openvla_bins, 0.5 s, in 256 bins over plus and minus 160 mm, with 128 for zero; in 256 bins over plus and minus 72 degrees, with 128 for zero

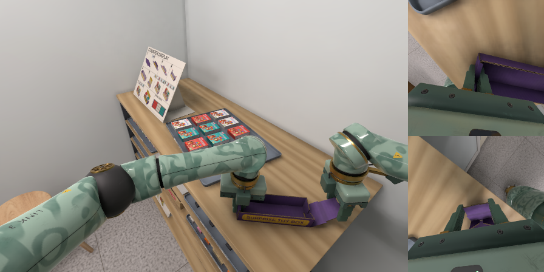R 351 185 508, 21 80 57, -10 59 -80, 53. L 98 206 552, 0 80 59, 99 6 -8, 8. Base. Head 7 36. Camera 513, 0 -80 -59

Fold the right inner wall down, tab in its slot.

97 117 123 128 128 128 109 128 128 128 128 128 128 18 128 128 128 128 128
